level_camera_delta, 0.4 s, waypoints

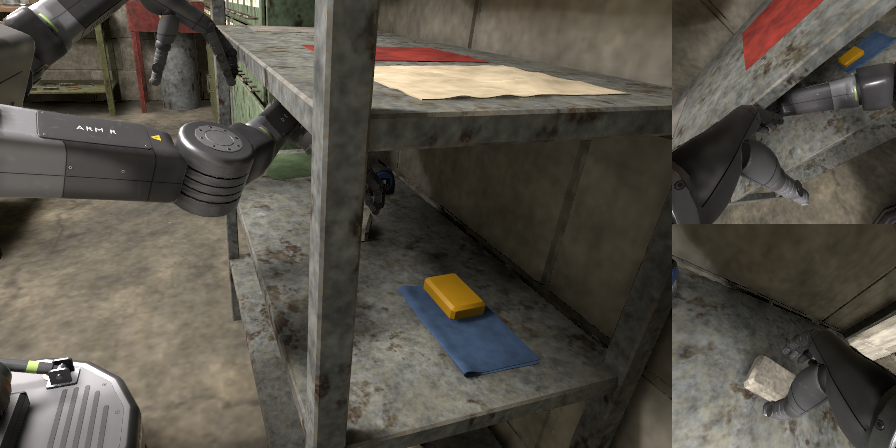R 51 367 837, 12 99 -3, 98 -12 -18, 76, tips 15 1 125, 22 92 125, 4 92 125, -13 93 121, -27 91 108. L -225 125 771, 0 100 0, -95 0 -31, 96, tips 15 12 123, 21 -106 124, 4 -106 125, -13 -107 122, -28 -104 102. Camera 1023, 2 44 90, 100 -4 0

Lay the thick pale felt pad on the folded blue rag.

R502521487501496499501t500500500i500500500m500500500l499503499 L500500500500500500500
